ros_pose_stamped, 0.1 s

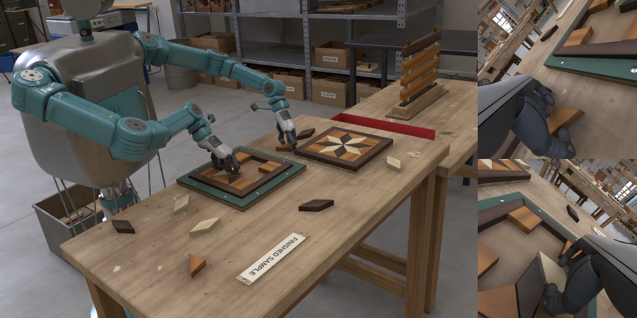R 429 80 31, 3 10 -99, 95 -32 -1, 21, tips 17 21 107, 17 70 108, 6 45 63. L 533 344 8, 0 0 -100, -75 66 0, 30, tips 16 -16 107, 16 -78 108, 6 -43 74. Base. Camera 1086 -1003 687, -44 78 -43, 89 44 -12
right_pose: {position: {x: 0.4287, y: 0.0797, z: 0.0308}, orientation: {x: -0.811, y: -0.583, z: -0.041, w: 0.034}}
right_gripper: {position: 0.0211}
right_thumb: {thumb_x: 0.0167, thumb_y: 0.0213, thumb_z: 0.1072}
right_index: {index_x: 0.0168, index_y: 0.0703, index_z: 0.1079}
right_middle: {middle_x: 0.0064, middle_y: 0.0445, middle_z: 0.0626}
left_pose: {position: {x: 0.5330, y: 0.3441, z: 0.0079}, orientation: {x: -0.412, y: 0.911, z: -0.001, w: 0.000}}
left_gripper: {position: 0.0301}
left_thumb: {thumb_x: 0.0155, thumb_y: -0.0155, thumb_z: 0.1071}
left_index: {index_x: 0.0159, index_y: -0.0782, index_z: 0.1075}
left_middle: {middle_x: 0.0062, middle_y: -0.0432, middle_z: 0.0739}
base: {forward: 0.0000, left: 0.0000, turn_left: 0.000}

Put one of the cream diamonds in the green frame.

right_pose: {position: {x: 0.4260, y: 0.0782, z: 0.0278}, orientation: {x: -0.806, y: -0.590, z: -0.041, w: 0.035}}
right_gripper: {position: 0.0058}
right_thumb: {thumb_x: 0.0169, thumb_y: 0.0272, thumb_z: 0.1055}
right_index: {index_x: 0.0178, index_y: 0.0635, index_z: 0.1056}
right_middle: {middle_x: 0.0064, middle_y: 0.0446, middle_z: 0.0625}
left_pose: {position: {x: 0.5329, y: 0.3442, z: 0.0082}, orientation: {x: -0.412, y: 0.911, z: -0.001, w: 0.001}}
left_gripper: {position: 0.0306}
left_index: {index_x: 0.0156, index_y: -0.0780, index_z: 0.1074}
left_middle: {middle_x: 0.0063, middle_y: -0.0433, middle_z: 0.0735}
